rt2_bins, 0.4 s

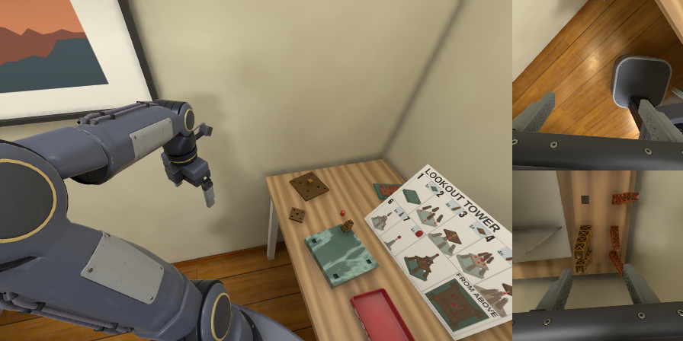R 318 -719 183, -4 -19 -98, 79 -61 9, 66. L 262 408 329, 0 0 -100, 0 -100 0, 110. Base. Camera 38 46 801, 58 41 -71, 58 -82 0

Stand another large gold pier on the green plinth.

0 111 114 99 124 127 111 102 128 128 128 128 128 128 0 128 128 128
